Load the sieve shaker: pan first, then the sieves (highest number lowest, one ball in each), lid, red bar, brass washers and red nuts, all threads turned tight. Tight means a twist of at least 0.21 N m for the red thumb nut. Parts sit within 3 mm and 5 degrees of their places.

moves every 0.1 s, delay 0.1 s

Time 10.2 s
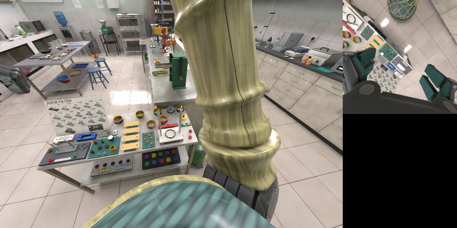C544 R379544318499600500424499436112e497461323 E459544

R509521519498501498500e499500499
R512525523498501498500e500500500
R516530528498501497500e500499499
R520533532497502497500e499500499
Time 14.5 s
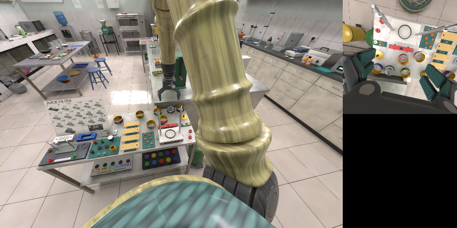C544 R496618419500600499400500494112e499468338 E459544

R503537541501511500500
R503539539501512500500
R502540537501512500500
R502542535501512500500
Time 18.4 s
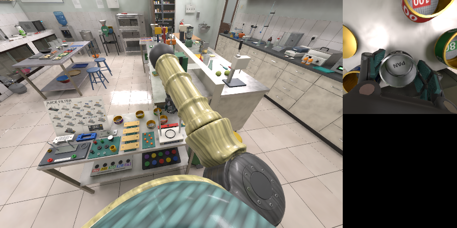C544 R497689466500600500411500546080e490541388 E459544

R500499500501500500490
R500495500501500500490
R499489499500500500490
R499481499
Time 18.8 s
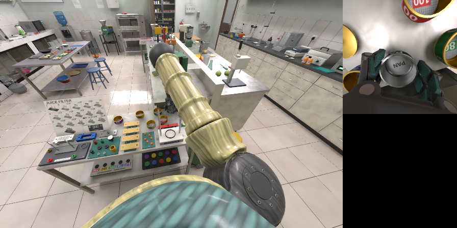C545 R497688466500600500411500546079e490540387 E459544

R500475497
R500474488500498499500
R499476478500495499500
R498479467500492500500
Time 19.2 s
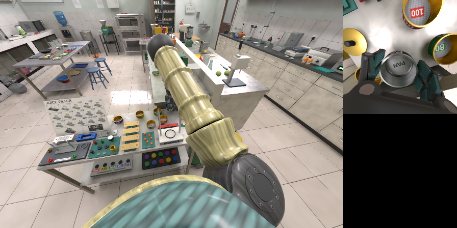C545 R497679463500600500410500544079e489532385 E459544

R498481459499490500500
R499484452499488500500
R499487448499487500500
R498491445499487500500
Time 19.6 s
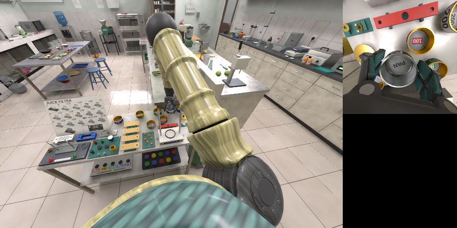C544 R497672445500600501404500530079e491516378 E459544

R498494444499486500500
R498497445499486500500
R499499446499486500500
R500500449499486500500
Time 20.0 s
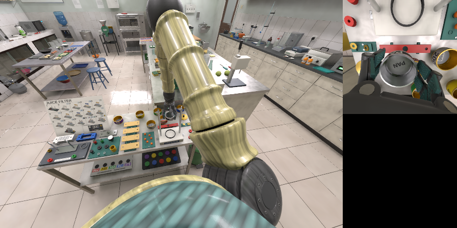C544 R496670422500600501400500509079e495504372 E459544

R501502452499487500500
R500503457499488500500
R501503463500490500500
R501503470500492500500
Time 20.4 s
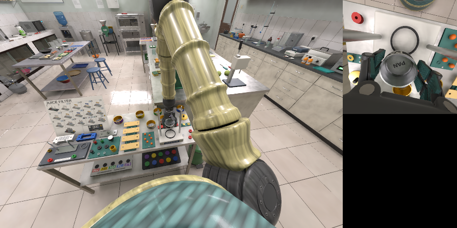C544 R496671402500600500400500490079e498498369 E459544

R502503478500494500500
R501501488499496500500
R500500495
hold
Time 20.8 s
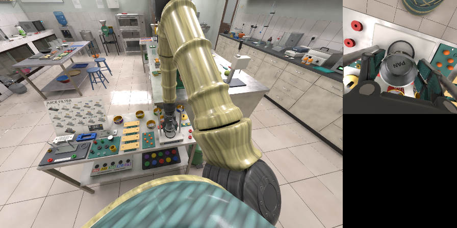C544 R497672394500600500402500483079e500497369 E459544

hold
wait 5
R501501496
R502504491
R502506489
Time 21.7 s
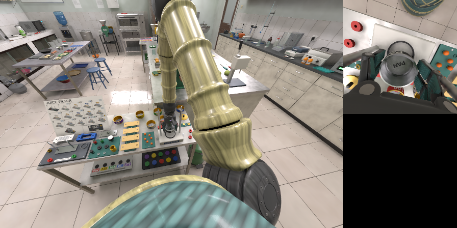C544 R497672394500600500402500483079e500497369 E459544

R501507490
R501508492
R501507495
R501505498
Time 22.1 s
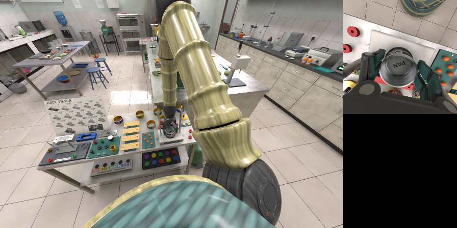C544 R497676390500600500402500483079e500499371 E459544

R500503500
R500502500
R500502499
R500502499
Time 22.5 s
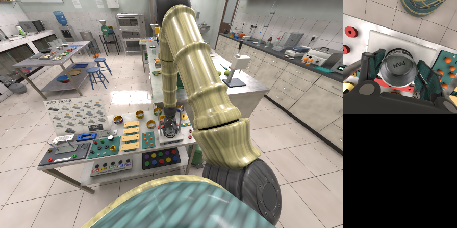C544 R498678389500600500402500483079e500501372 E459544

R500502500
R499502500
R499502500
hold
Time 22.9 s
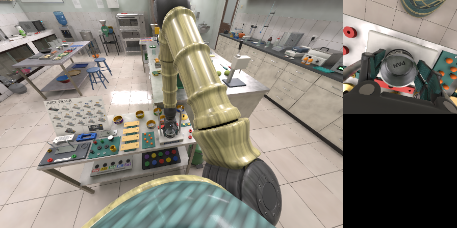C544 R498679389500600500402500483079e500502373 E459544

hold
R500499499
hold
hold
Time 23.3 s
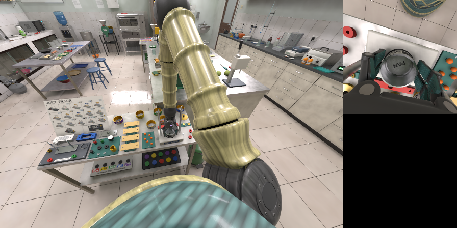C544 R498679389500600500402500483079e500502373 E459544

hold
R500500500501500500510
R500500500501500500507
R500499499500500500500
hold
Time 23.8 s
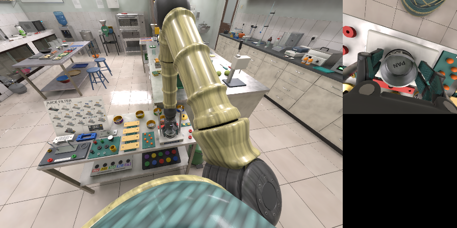C544 R498679389500600500402500483087e500502373 E459544

R500497500
R500491500
R500484500
R500478499
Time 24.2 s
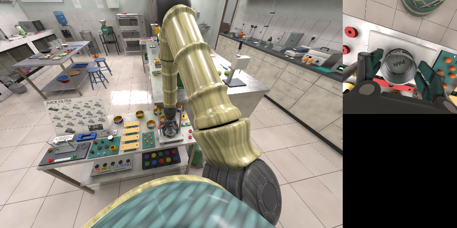C545 R498677389500600500402500483087e501501372 E459544

R499478505
R497484517500499500500
R494491527500497500500
R490498533500496500500
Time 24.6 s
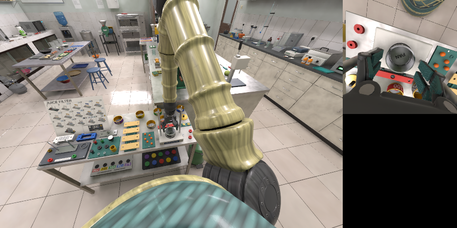C544 R497669394500600501402500482087e501494368 E459544

R484502535500496500500
R477506535500495500500
R470509532500495500500e474519504
R464512528500495500500e470522503
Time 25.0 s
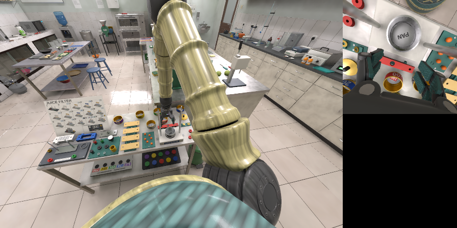C544 R489670409500600500403500475087e496498369 E459544

R459514523501495500500e471523502
R457515518501495500500
R457514513501496500509
R456514509501496500500
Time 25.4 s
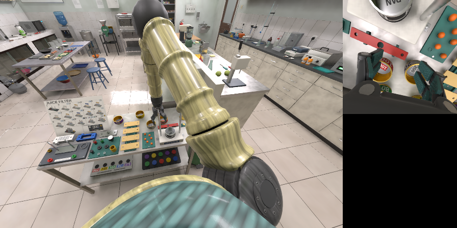C544 R472676418500600500405500468087e483508369 E459544

R461512505
R467510503500498501500
R478506501
R491503500
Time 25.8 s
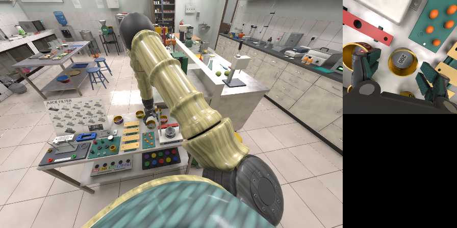C544 R456681420500600500407500464096e472516368 E459544

hold
hold
hold
hold
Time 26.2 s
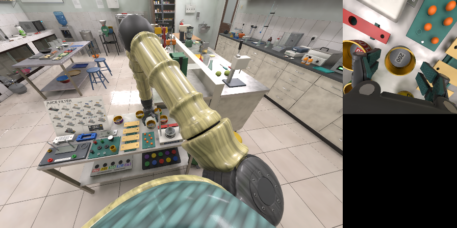C544 R454682420500600500407500464096e471517368 E459544

hold
hold
R500506500
R499514500
R499518500
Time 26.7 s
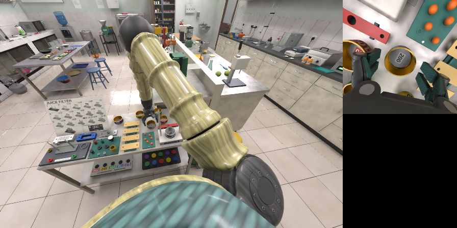C544 R454683421500600500407500464096e471518368 E459544

R500516499
R500510499
R500505499
R500502500
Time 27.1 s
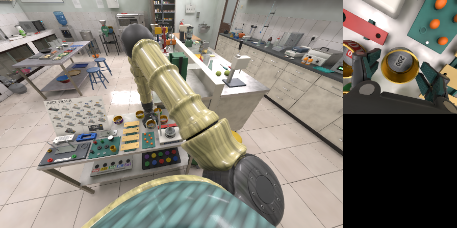C544 R454689420500600500407500464096e470523370 E459544

hold
R500500500501499500460
R499500499501499500460
R499499499500500500460
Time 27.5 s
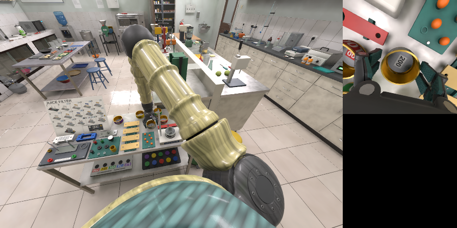C544 R454690420500600501407500463083e470524371 E459544

R500500500500500500490
R500499500500500500490
R500494500500500500490
R500489500
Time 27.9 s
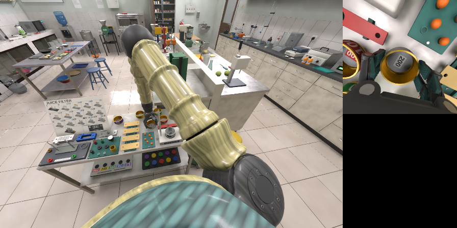C545 R454690420500600500407500463079e470524370 E459544

R500482499
R502476499
R511472500500501500500
R523473499499502500500
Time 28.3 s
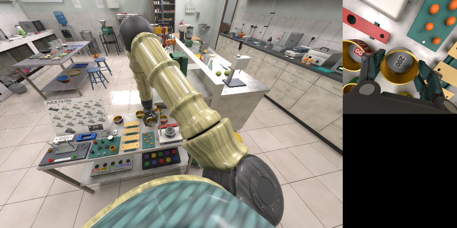C544 R455681420500600501407500463079e471518368 E459544

R533474497499503500500
R540474495500504500500
R544476489500504499500
R545479484500505499500
